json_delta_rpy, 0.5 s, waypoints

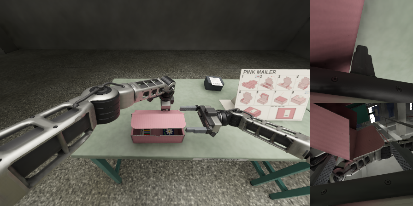R 408 -129 176, -1 100 0, -100 -1 8, 110. L 566 -55 58, 17 0 -99, 99 1 17, 0. Base. Head 0 43. Camera 123 0 529, 73 0 -68, 0 -100 0

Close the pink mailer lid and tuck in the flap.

{"right": {"position": {"x": 5.0, "y": 55.6, "z": -5.6}, "rotation": {"roll": 0.0, "pitch": -2.5, "yaw": 0.1}, "grip": 0.94}, "left": {"position": {"x": 0.9, "y": -0.1, "z": -0.9}, "rotation": {"roll": 0.0, "pitch": -0.2, "yaw": 0.0}}, "head": {"pan": 0.1, "tilt": -0.1}}
